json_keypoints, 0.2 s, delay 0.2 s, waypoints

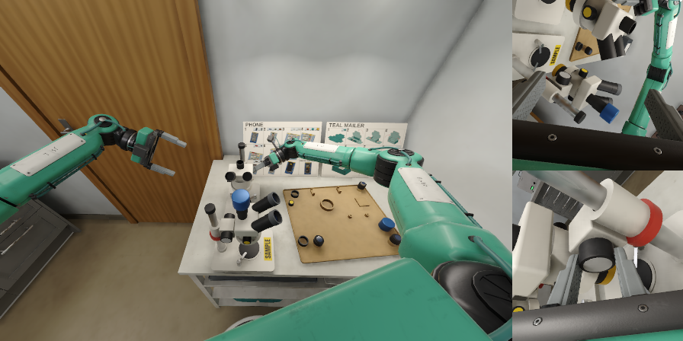R 676 -177 171, -3 93 -37, 69 -25 -68, 36. L 646 95 326, -29 -81 -50, 9 -55 83, 110. Base. Camera 137 -26 690, 70 -22 -68, -30 -95 0
{"right": {"points": [678.8, -289.0, 215.4, 656.1, -170.4, 190.5, 695.1, -184.5, 152.1]}, "left": {"points": [681.4, 193.1, 386.6, 652.0, 60.0, 380.4, 640.5, 131.0, 272.2]}, "base": [0.0, 0.0, 0.000]}

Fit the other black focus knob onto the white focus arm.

{"right": {"points": [679.6, -288.6, 215.0, 660.2, -171.5, 186.5, 691.1, -182.4, 155.9]}, "left": {"points": [680.7, 193.1, 386.9, 651.8, 59.9, 380.7, 640.0, 130.9, 272.4]}, "base": [0.0, 0.0, 0.001]}
